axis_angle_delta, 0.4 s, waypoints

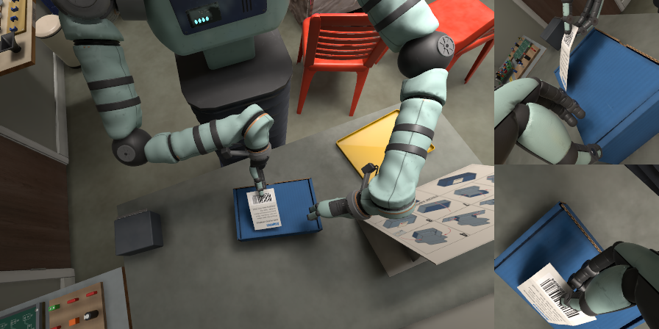R 382 -22 156, 90 -9 -42, -42 4 -91, 0, tips 13 35 105, 18 45 105, 3 43 105. L 477 123 138, 0 0 -100, 11 99 0, 33, tips 13 -17 104, 18 -62 105, 3 -62 105. Base. Camera 555 -33 803, -38 -1 -93, 25 96 -11

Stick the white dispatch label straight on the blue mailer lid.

right position: 0.7 3.2 -0.3; rotation: 0.59 0.44 -0.68 0.7; thumb: 0.0 0.8 -0.3; index: 0.0 -0.4 -0.1; middle: 0.0 -0.3 -0.1
left position: 0.0 0.0 0.0; rotation: -0.24 0.62 0.75 0.4; gripper: 3.3; thumb: 0.0 0.0 0.0; index: 0.0 0.0 0.0; middle: 0.0 -0.1 -0.1
base: 0.1 0.1 0.0
